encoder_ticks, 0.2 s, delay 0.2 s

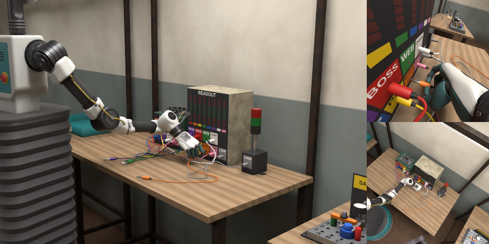R joints 28 17 51 -28 -67 116, 535 -511 873, 40 -11 -91, -26 -96 0, 2, tips 18 34 106, 21 57 108, 7 46 63, -10 43 56, -22 42 51. Torso joints 457. Base. Camera -990 -1556 1435, 79 58 -21, 59 -80 0
2369,2237,2626,1725,1288,3366,2,18,34,106,21,57,108,7,46,63,-10,43,56,-22,42,51,457,0,0,2048

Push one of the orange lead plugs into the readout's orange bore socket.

2373,2236,2622,1724,1291,3366,0,21,46,100,21,45,101,7,45,62,-10,44,55,-21,42,51,457,0,0,2048
